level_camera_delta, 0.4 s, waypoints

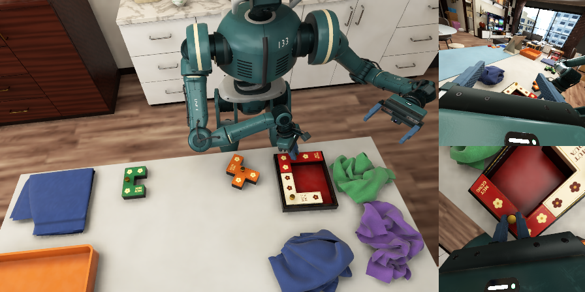R 239 956 627, 33 92 -20, -51 -1 -86, 18. L 464 706 550, -78 7 -63, -63 2 78, 110. Base. Camera 1785, -5 81 58, 100 6 0

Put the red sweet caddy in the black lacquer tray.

R500506500500500500491 L500500500 B500500500
